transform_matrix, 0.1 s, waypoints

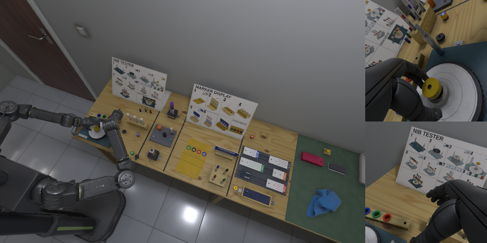R 572 -157 220, 0 47 -88, 100 -1 0, 81, tips 13 -10 103, 18 89 104, 3 90 105, -11 90 102, -24 88 86. L 509 6 63, 0 0 -100, -73 68 0, 44, tips 12 -12 104, 19 -71 105, 5 -67 106, -8 -34 55, -18 -33 50. Base. Camera 165 -775 1382, 41 16 -90, 36 -93 0
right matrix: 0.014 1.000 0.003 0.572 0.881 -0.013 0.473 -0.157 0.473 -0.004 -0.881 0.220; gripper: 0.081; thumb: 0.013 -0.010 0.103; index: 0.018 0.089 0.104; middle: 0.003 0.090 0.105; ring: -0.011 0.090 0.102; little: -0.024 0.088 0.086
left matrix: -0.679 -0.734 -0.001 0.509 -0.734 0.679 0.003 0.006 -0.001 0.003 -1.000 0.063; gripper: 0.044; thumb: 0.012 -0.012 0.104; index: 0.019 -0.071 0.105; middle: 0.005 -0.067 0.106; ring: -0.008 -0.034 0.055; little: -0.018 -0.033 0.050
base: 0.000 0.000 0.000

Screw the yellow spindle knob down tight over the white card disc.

right matrix: 0.013 1.000 0.002 0.571 0.879 -0.012 0.478 -0.157 0.478 -0.005 -0.879 0.220
left matrix: -0.685 -0.728 -0.008 0.501 -0.728 0.685 0.007 0.000 0.000 0.011 -1.000 0.062; gripper: 0.029; thumb: 0.012 -0.011 0.104; index: 0.020 -0.059 0.104; middle: 0.005 -0.066 0.105; little: -0.017 -0.033 0.049
